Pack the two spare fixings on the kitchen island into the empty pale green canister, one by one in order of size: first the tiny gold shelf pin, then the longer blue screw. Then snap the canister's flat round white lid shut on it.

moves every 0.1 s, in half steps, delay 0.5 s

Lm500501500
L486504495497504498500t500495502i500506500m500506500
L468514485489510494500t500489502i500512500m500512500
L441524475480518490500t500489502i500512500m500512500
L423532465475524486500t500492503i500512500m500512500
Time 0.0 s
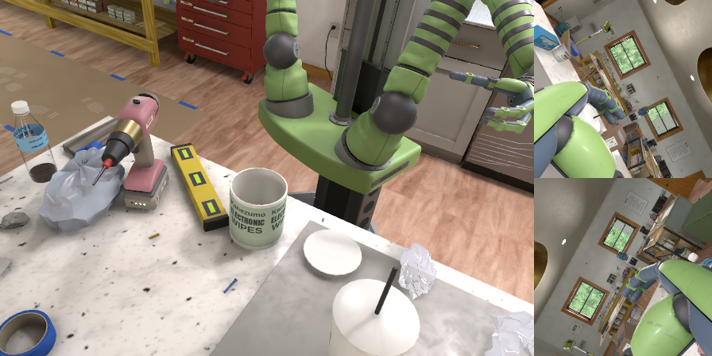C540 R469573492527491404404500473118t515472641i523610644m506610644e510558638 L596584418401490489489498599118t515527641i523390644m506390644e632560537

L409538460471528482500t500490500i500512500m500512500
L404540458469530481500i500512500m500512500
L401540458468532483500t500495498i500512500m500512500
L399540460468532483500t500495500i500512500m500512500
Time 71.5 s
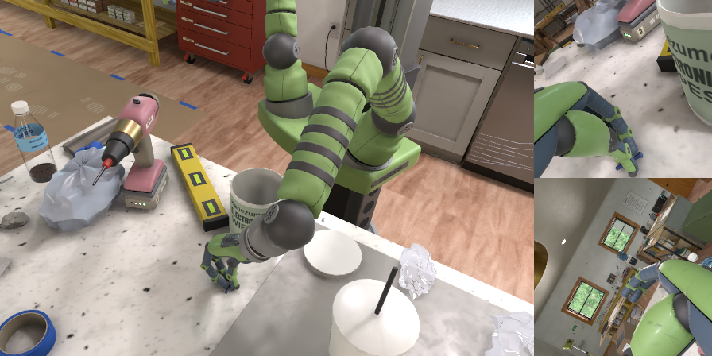C540 R469573492527491404404500473118t515472641i523610644m506610644e511558638 L492672376500600500593500462002t515468646i524451644m506451645e552579441

hold
hold
hold
hold
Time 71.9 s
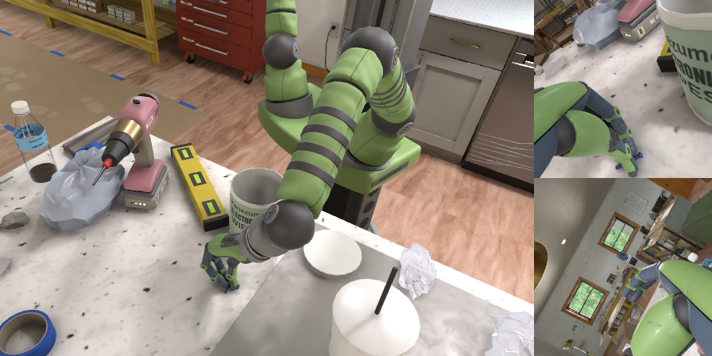C540 R469573492527491404404500473118t515472641i523610644m506610644e511558638 L492672376500600500593500462003t515468646i523450643m506450643e552579441

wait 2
L502498501
L502496501
L502492501
L502486501
L502482501m500501500
hold
Lt500499500m500501500
L500496503t500498500i500500501m500502501
Lt500496499i500503500m500504500
Li500504500m500504500
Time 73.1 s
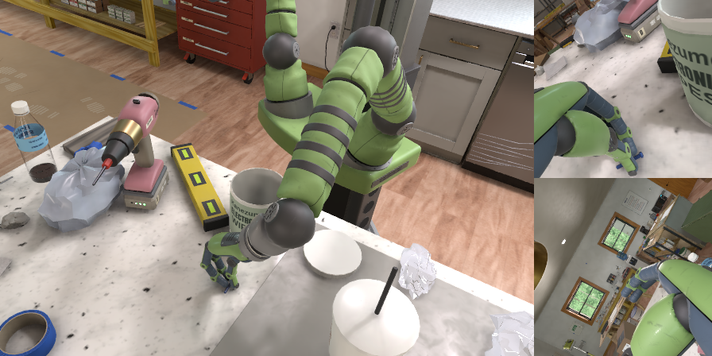C540 R469573492527491404404500473118t515472641i523610644m506610644e511558638 L492671376500600500593500462001t515467646i523451643m506450643e553579441

Lt500501500i501500500m500501500
Li500498500m500499500
L499500502t500506501i500495500m500495500
L499502502t500509501i500492500m500490500
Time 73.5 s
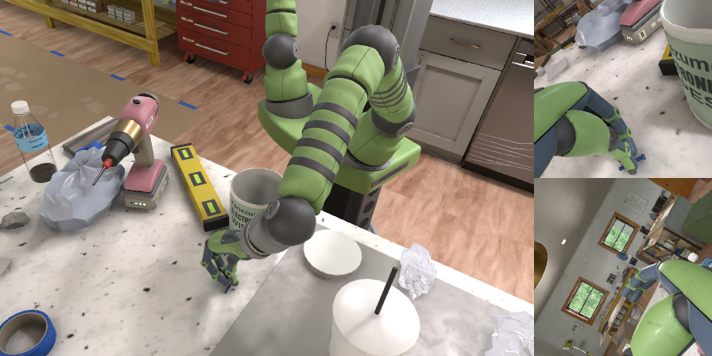C540 R469573492527491404404500473118t515472641i523610644m506610644e511558638 L492669376500600500593500462000t515465646i523451644m506452644e553578441

L499504502t500510501i500492500m500490500
L500506500
L502510501t500503500
L502512501
L502512501
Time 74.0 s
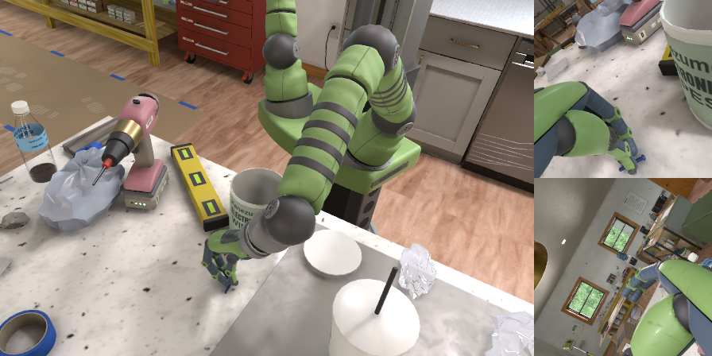C540 R469573492527491404404500473118t515472641i523610644m506610644e511558638 L491669376500600500593500462000t515466646i523450644m506452644e553578441

L502508501
hold
L502504501
hold
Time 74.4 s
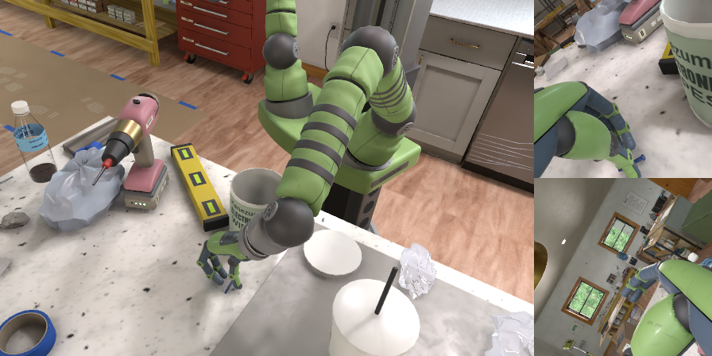C540 R469573492527491404404500473118t515472641i523610644m506610644e511558638 L491671376500600500593500462019t515476647i523442644m506442644e553579441

hold
Lt500495500i500505500m500506500
hold
Lt500495500i500505500m500506500
Lt500495500i500505500m500506500
Lt500495500i500505500m500506500
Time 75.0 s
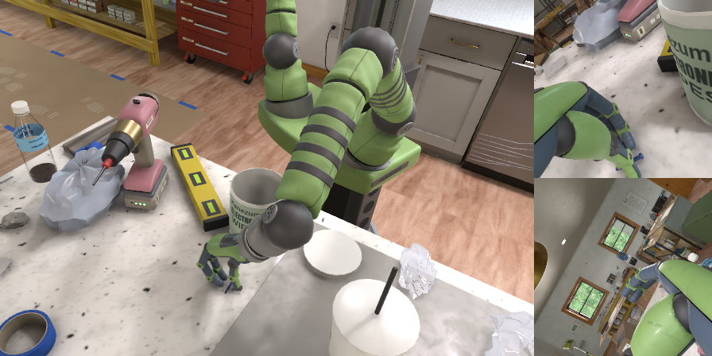C540 R469573492527491404404500473118t515472641i523610644m506610644e511558638 L491672376500600500593499462019t515476647i523442644m506442644e552579440

Lt500495500i500505500m500506500
Lt500495500i500505500
Lt500495500i500504500
Lt500497500i499501499m500502499
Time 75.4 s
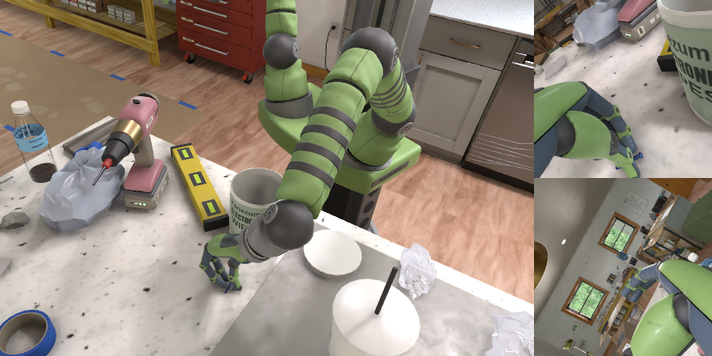C540 R469573492527491404404500473118t515472641i523610644m506610644e511558638 L491672376501600500593499462011t515474646i523448644m506449644e552579440

Lt501493500i499502498m499503498
Lt501489500i498504497m499504497
Li499504498
hold
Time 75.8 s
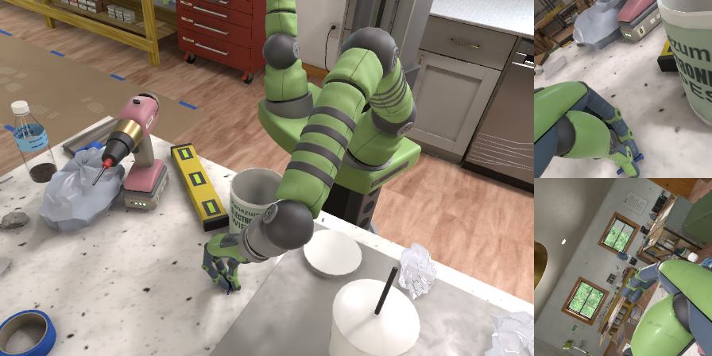C540 R469573492527491404404500473118t515472641i523610644m506610644e511558638 L491672376500600500593499462004t515473646i524453644m507454645e552579440

Lt501493500i500501500m500502500
Lt501494500
hold
hold
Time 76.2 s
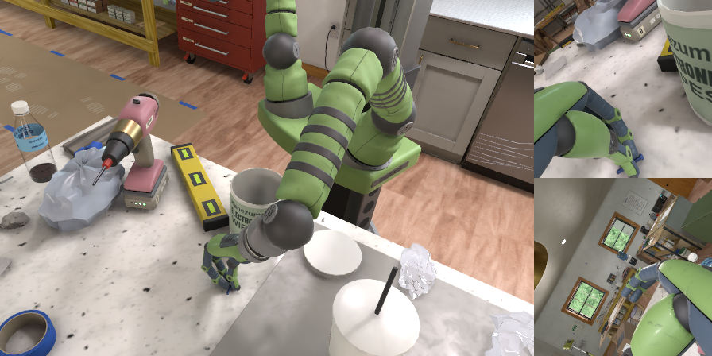C540 R469573492527491404404500473118t515472641i523610644m506610644e511558638 L491672376500600500593499462002t515472646i522454643m506455643e552579440

hold
L500502503
hold
L500500503
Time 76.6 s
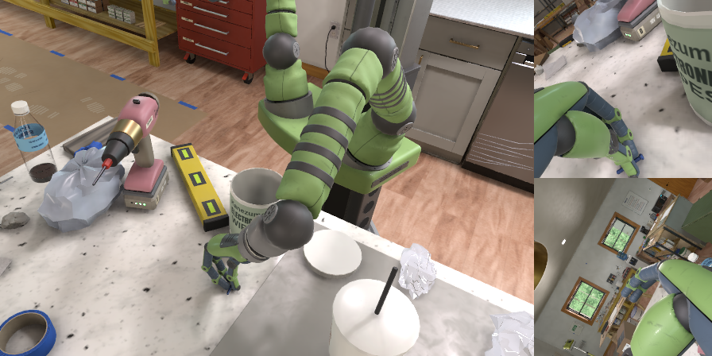C540 R469573492527491404404500473118t515472641i523610644m506610644e511558638 L491672376500600500593499462003t515472646i523454643m506455644e552579440

hold
hold
L502498501
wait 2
L500496503t499493500
L500494503
L500492503
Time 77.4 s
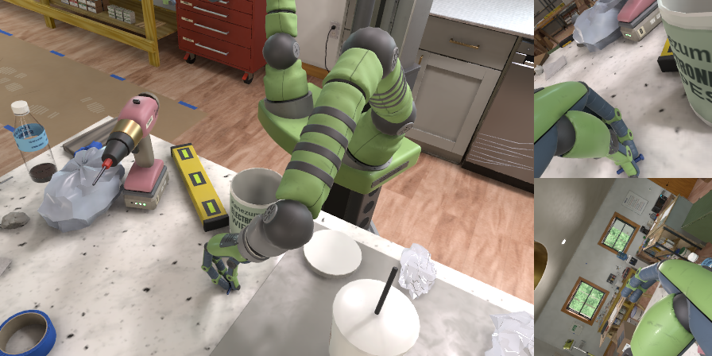C540 R469573492527491404404500473118t515472641i523610644m506610644e511558638 L491672376500600500593499462003t515472646i523454643m506455644e552579441

L502488501m500503498
L502484501
L502484501t501495500i500503500m500505498
L502490501t501494499i500503499m500505497
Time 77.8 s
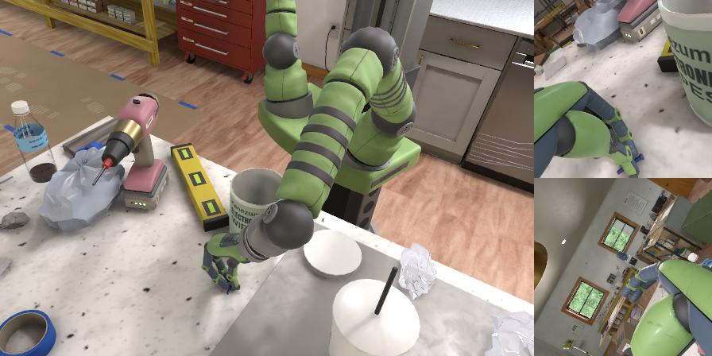C540 R469573492527491404404500473118t515472641i523610644m506610644e511558638 L491671376500600500593500462000t514470646i523454643m506455644e553579441

Lt501492500i499503499m500506497
Lt501491500i499503499m500507497
Lt501491500i499503499
Lm499508496
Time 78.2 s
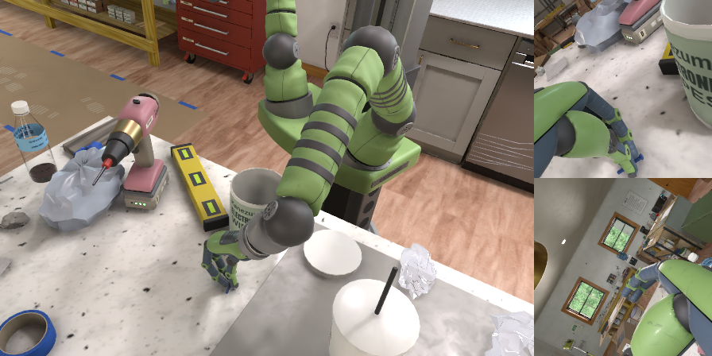C540 R469573492527491404404500473118t515472641i523610644m506610644e511558638 L491670376500600500593500462000t514469646i523455643m506455644e553578441

L504486505500498500500
L506464512501492498500e504480521
L508432522500486497500
L511404531498480496500
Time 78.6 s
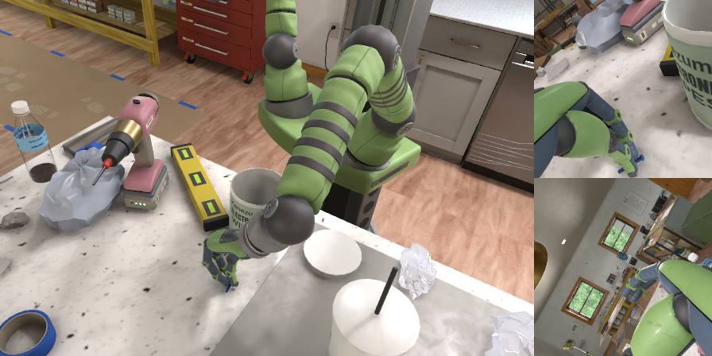C540 R469573492527491404404500473118t515472641i523610644m506610644e511558638 L491669376500600500593500462000t514468646i522456643m507455645e553578441

L513384538499476494500
L517374543499472494500
L521374554501470493500e548434578
L526378568499470492500e558432585
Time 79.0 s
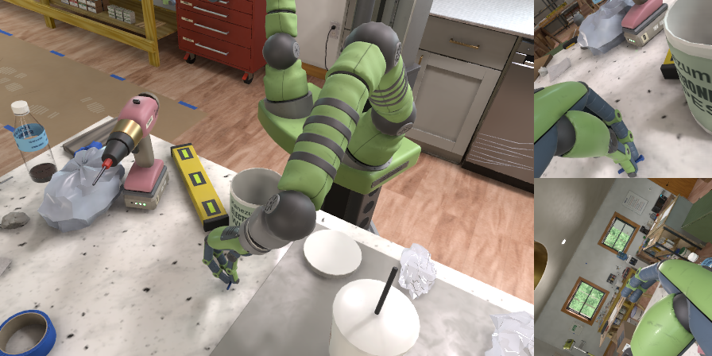C540 R469573492527491404404500473118t515472641i523610644m506610644e511558638 L492665378501600500594499466000t514468646i523456643m506455645e554575444

L530390582499470492500e570434590
L538404595499470492500
L541430603501468493500
L542460609501468493500e627458558
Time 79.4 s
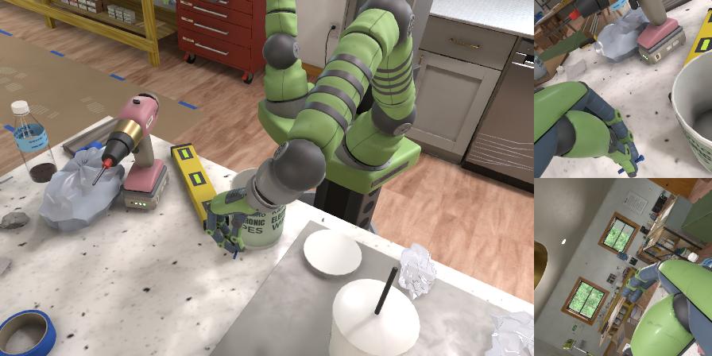C540 R469573492527491404404500473118t515472641i523610644m506610644e511558638 L494645384504600500598496480000t514468646i523456643m506455645e562564455

L538492601499472494500e629474529
L532512583499478494500e611488510
L521518557500484497500t502491499i500502499m499509494
L511512531
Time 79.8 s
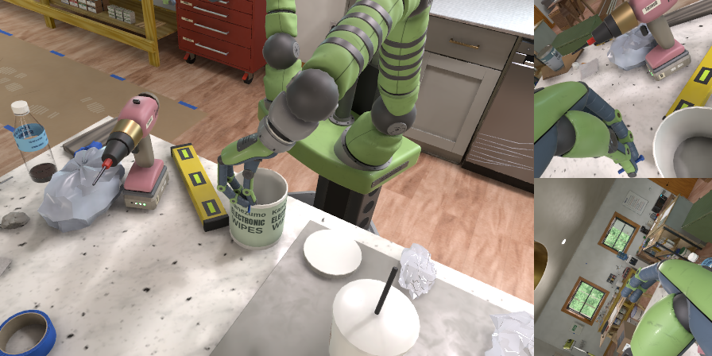C540 R469573492527491404404500473118t515472641i523610644m506610644e511558638 L499630397508600500600492495000t514468646i523456643m506455645e571556466

L505506514
hold
hold
hold
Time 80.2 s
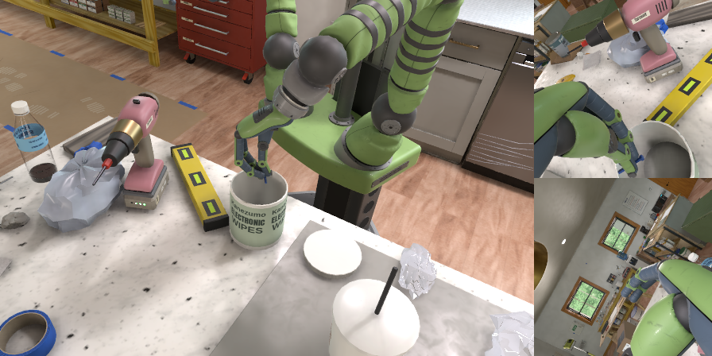C540 R469573492527491404404500473118t515472641i523610644m506610644e510558638 L506629413511599501599488512000t514468646i523456643m506456645e594550473

L509520502
L513546503
L518578504
L515598504498500499500
L512614504
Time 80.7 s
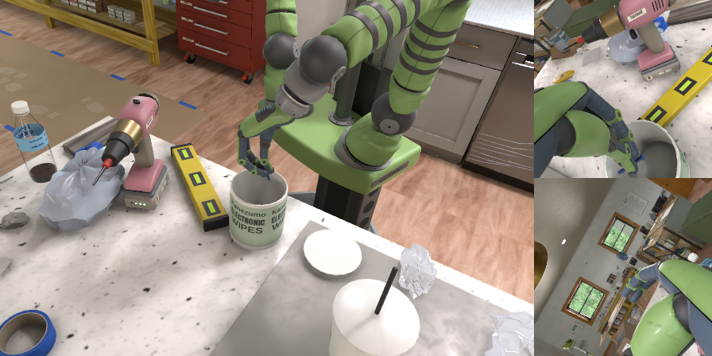C540 R469573492527491404404500473118t515472641i523610644m506610644e510558638 L506630415512599502598488513000t514468646i523456643m506456645e596550473

L508620503
L504618501500500500500
L503608500
L503588500
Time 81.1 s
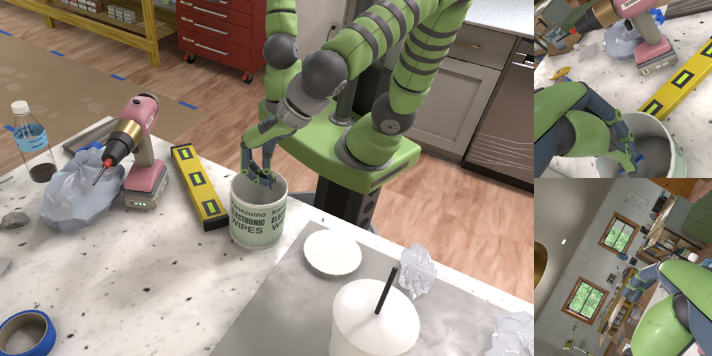C540 R469573492527491404404500473118t515472641i523610644m506610644e510558638 L508638415512599502598488513000t514468646i523456643m506456645e596550472

L503568502
L503540502
hold
hold
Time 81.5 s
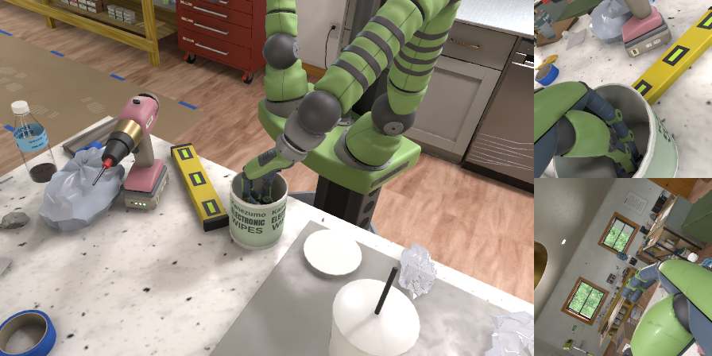C540 R469573492527491404404500473118t515472641i523610644m506610644e511558638 L509660415512599501598487513000t514468646i523456643m506456645e586552470

L502500501
hold
hold
hold
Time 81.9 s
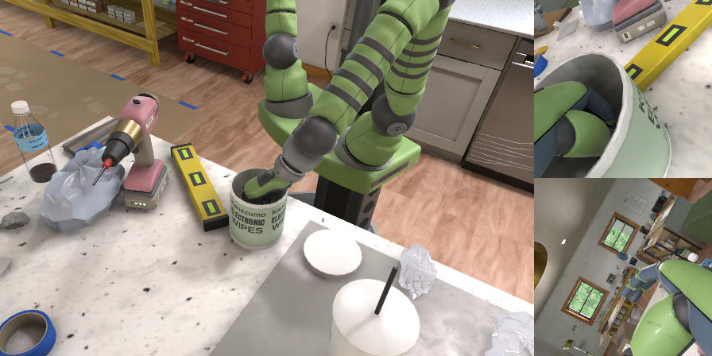C540 R469573492527491404404500473118t515472641i523610644m506610644e511558638 L509669415512599502598487513000t515468646i523455644m506456645e583553467

hold
hold
Lt500496500i500502500m500504498
Lt499500500i500501500m500501500
